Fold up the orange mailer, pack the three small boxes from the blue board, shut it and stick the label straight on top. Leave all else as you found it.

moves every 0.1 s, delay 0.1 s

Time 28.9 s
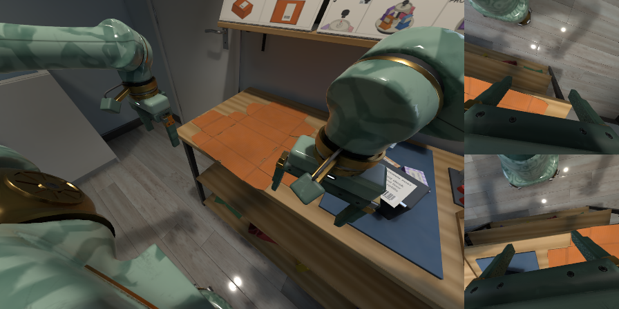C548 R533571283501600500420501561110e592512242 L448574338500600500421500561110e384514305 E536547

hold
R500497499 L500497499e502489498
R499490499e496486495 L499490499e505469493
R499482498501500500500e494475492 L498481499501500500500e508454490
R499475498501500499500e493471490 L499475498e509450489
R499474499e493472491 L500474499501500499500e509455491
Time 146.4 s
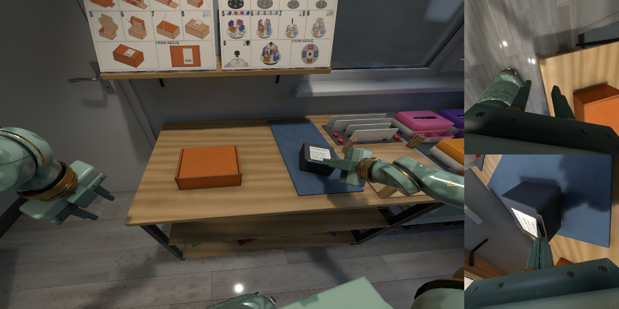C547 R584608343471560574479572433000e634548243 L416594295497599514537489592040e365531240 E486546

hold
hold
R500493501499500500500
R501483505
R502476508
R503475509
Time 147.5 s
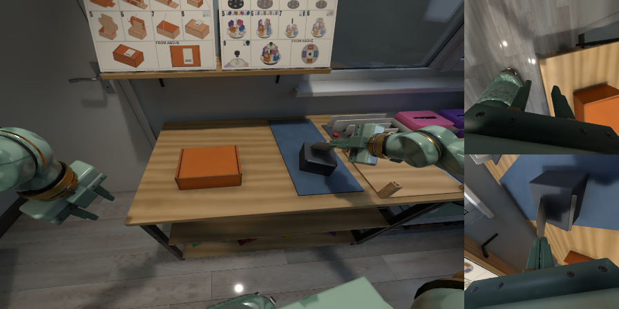C547 R586590349471561573480571433000e634544245 L416594295497599514537489592040e365531240 E486546

R501491503
hold
R500499500
hold
R485500500499498500500 L507500510499498497500
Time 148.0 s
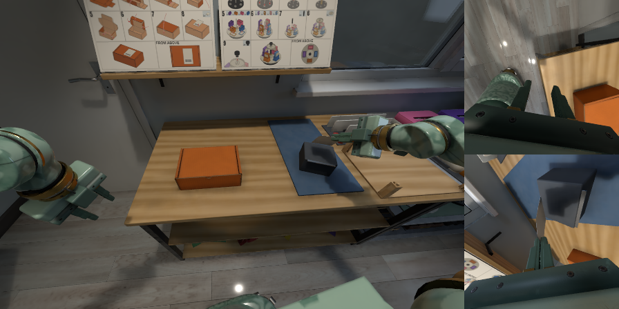C547 R586586351471561574480571433000e634543246 L416594295497599514537489592040e365531240 E486546

R460500500497496501500 L518502527498495491495
R443500501496495501500 L525504539497494488500
R438499501496494500500 L526503542496493487494e517501535
R438498500496494500500 L527502542496493486500e518503533
R439498500495494501500 L527502541497493486495e519507531
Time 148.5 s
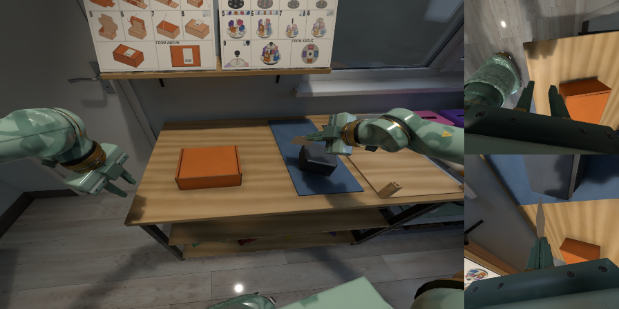C547 R562586352464565567485567427000e632541261 L427595312513599508526489596029e371531253 E486546

R439498500495494501500 L526503541497493487500
R439498500496494501500 L526502542497493487495
R439498499496493501500e468491547 L527502541497493486500
R439499499495493501500e464489545 L527502541497492486494
R439498499495494501500e458491543 L526502542497492487500
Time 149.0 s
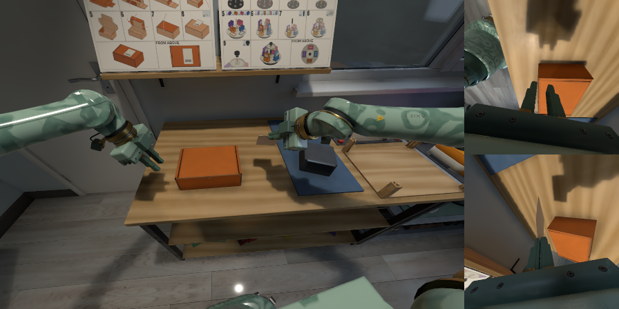C547 R529585353457570557493560420000e619536287 L442596334536593503511492599013e383536269 E486546

R440498499496494501500e457494538 L526501542497492487496
R440498499496493501500e455495534 L527502541497493487500
R439498499496493501500e451496531 L527501542498493487492
R439498499496494501500e451498526 L530505536498493489500e548524522
R440497499496494501500e450499522 L535512525498495492500e549524517
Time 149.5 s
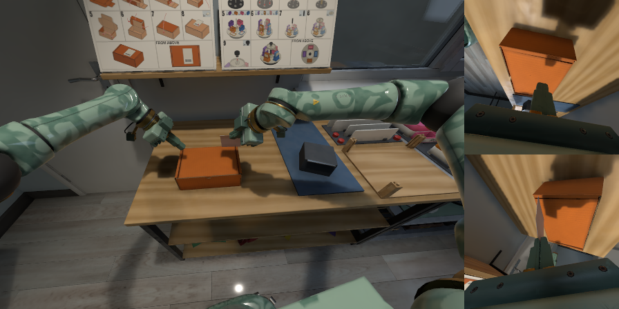C547 R499585353451574546501554416000e595533308 L455597354555583503498498600000e404545284 E486546

R456497499497495501500e462500514 L528513514499497495500
R481498499 L513506506
L503500501
hold
hold
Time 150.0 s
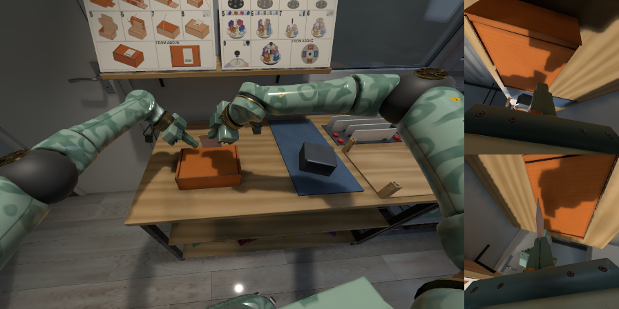C547 R481584354447575540506550414000e580533315 L466601362562579504493500600000e419552289 E486546

hold
R500508500
R500516500
R500516498
R501511495 L502500499
